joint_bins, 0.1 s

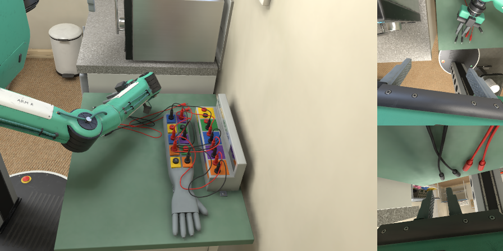R joints 60 -12 -88 59 113 -92 76, 369 225 59, -80 12 -59, -13 -99 -3, 25. L joints 117 77 -79 137 -57 110 -113, 320 329 411, 0 0 -100, 0 -100 0, 110. Torso joints 674. Camera 731 -821 931, -2 74 -67, 99 12 10

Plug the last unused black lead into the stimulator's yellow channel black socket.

126 129 125 132 127 132 129 57 128 128 128 128 128 128 128 255 129
